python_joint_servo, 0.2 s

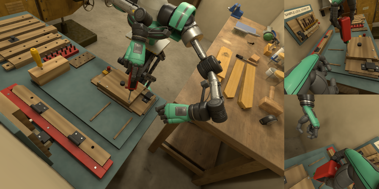R joints 115 -3 -93 79 76 -68 57, 486 209 1073, 3 -1 -100, 86 50 2, 36, tips 14 20 124, 23 71 125, 7 73 126, -10 43 56, -22 41 51. L joints 64 59 -35 61 107 -99 -48, 504 403 989, -28 -23 -93, -57 82 -3, 12, tips 18 -28 107, 18 -66 108, 7 -44 74, -10 -40 66, -21 -39 59. Torso joints 249. Base. Camera 907 410 1515, -61 -20 -77, -54 82 21
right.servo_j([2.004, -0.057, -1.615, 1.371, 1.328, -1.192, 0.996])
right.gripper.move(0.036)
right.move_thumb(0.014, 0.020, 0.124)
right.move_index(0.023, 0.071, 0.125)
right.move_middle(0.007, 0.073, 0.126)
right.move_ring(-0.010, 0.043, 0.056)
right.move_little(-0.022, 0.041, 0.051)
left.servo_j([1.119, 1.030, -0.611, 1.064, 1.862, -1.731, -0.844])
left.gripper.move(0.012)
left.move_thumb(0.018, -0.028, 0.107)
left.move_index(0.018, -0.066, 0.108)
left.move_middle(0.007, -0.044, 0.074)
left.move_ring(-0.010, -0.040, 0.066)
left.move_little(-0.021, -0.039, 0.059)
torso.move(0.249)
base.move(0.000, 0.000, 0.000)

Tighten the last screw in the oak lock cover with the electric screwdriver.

right.servo_j([2.005, -0.056, -1.613, 1.372, 1.329, -1.194, 0.995])
right.gripper.move(0.021)
right.move_thumb(0.015, 0.050, 0.116)
right.move_index(0.022, 0.058, 0.121)
right.move_middle(0.005, 0.057, 0.120)
right.move_ring(-0.011, 0.042, 0.056)
right.move_little(-0.021, 0.041, 0.051)
left.servo_j([1.117, 1.031, -0.610, 1.066, 1.863, -1.731, -0.843])
left.move_index(0.018, -0.065, 0.108)
left.move_little(-0.022, -0.039, 0.058)
